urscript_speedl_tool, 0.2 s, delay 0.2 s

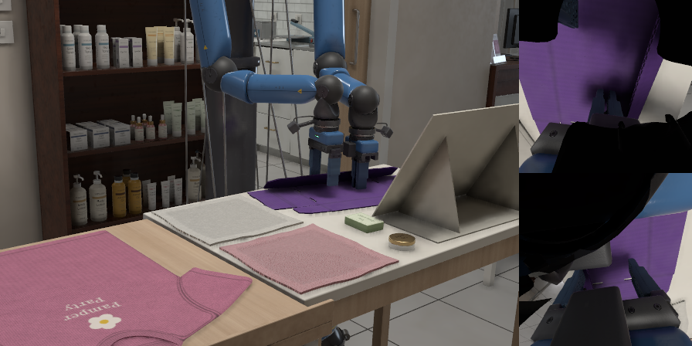R 174 447 1643, -1 100 1, 42 1 -91, 81. L 274 477 1687, 0 100 -1, -37 1 93, 10. Base. Camera 1272, 0 26 97, 100 -2 0

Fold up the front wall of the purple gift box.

speedl(in_tool([0.000, 0.011, 0.020, 0.00, 0.02, -0.01]), a=5) # right
rq_move(38) # right
speedl(in_tool([0.000, 0.000, 0.000, 0.00, 0.00, 0.00]), a=5) # left
rq_move(232) # left
set_base([0.000, 0.000, 0.00])
